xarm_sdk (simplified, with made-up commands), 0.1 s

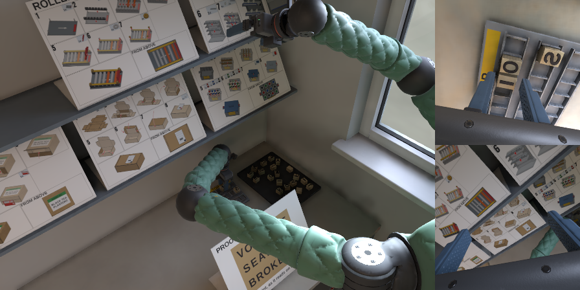R 590 440 945, 69 52 -51, 29 -84 -46, 110. L 874 501 46, 0 -1 -100, -91 -41 0, 36. Base. Camera -372 644 1442, 74 -8 -67, -15 -99 -5
right.set_servo_cartesian([589.6, 440.3, 944.7, -137.8, -46.6, -14.3])
right.set_gripper_position(850)
left.set_servo_cartesian([874.5, 500.9, 45.5, 179.9, -0.3, -65.5])
left.set_gripper_position(278)
base.move(0.0, 0.0, 0.0)

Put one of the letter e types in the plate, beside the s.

right.set_servo_cartesian([589.4, 440.2, 944.8, -137.9, -46.6, -14.3])
left.set_servo_cartesian([876.4, 489.9, 68.0, 180.0, 0.2, -66.7])
base.move(0.1, -0.1, 0.0)
